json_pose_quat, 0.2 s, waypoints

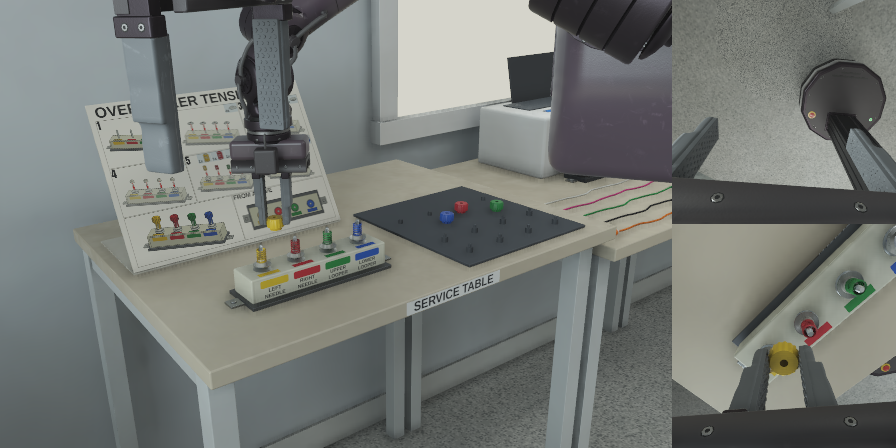R 551 -85 971, -1 0 -100, -93 -36 1, 25. L 286 395 1220, 0 0 -100, 0 -100 0, 110. Base. Camera 37 742 1308, 42 -84 -34, -90 -43 -3
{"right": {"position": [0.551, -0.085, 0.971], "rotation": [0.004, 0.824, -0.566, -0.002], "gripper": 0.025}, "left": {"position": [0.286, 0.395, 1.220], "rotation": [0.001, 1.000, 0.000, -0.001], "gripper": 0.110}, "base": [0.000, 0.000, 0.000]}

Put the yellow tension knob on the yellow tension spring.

{"right": {"position": [0.559, -0.055, 0.966], "rotation": [0.002, 0.914, -0.407, 0.001], "gripper": 0.000}, "left": {"position": [0.286, 0.394, 1.220], "rotation": [0.001, 1.000, 0.000, 0.000]}}
